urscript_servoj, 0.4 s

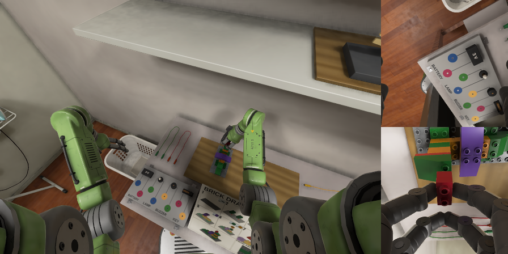R joints 12 -4 37 71 154 123 -23, 522 -220 160, 14 26 -95, -88 47 0, 9, tips 19 -12 145, 18 13 146, -18 4 146, -18 -5 146. L joints 23 -33 86 62 115 154 -146, 410 337 283, 0 0 -100, 54 -84 0, 126, tips 18 74 147, 18 -74 147, -18 -74 147, -18 74 147. Torso joints 823. Base. Camera 106 -4 900, 58 -3 -81, -5 -100 0
servoj([0.2143, -0.0733, 0.6506, 1.2439, 2.6941, 2.1404, -0.4029]) # right
rq_move(238) # right
set_thumb([0.019, -0.012, 0.145]) # right
set_index([0.018, 0.013, 0.146]) # right
set_middle([-0.018, 0.004, 0.146]) # right
set_ring([-0.018, -0.005, 0.146]) # right
servoj([0.4046, -0.5722, 1.5057, 1.0787, 1.9992, 2.6962, -2.5535]) # left
rq_move(0) # left
set_thumb([0.018, 0.074, 0.147]) # left
set_index([0.018, -0.074, 0.147]) # left
set_middle([-0.018, -0.074, 0.147]) # left
set_ring([-0.018, 0.074, 0.147]) # left
set_torso([0.823])
set_base([0.000, 0.000, 0.0000])

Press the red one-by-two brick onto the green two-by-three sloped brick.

servoj([0.2198, -0.0731, 0.6543, 1.2361, 2.6919, 2.1524, -0.4420]) # right
rq_move(255) # right
set_thumb([0.019, 0.016, 0.128]) # right
set_index([0.018, -0.028, 0.118]) # right
set_middle([-0.018, -0.038, 0.113]) # right
set_ring([-0.018, 0.036, 0.114]) # right
set_base([0.000, 0.000, 0.0001])
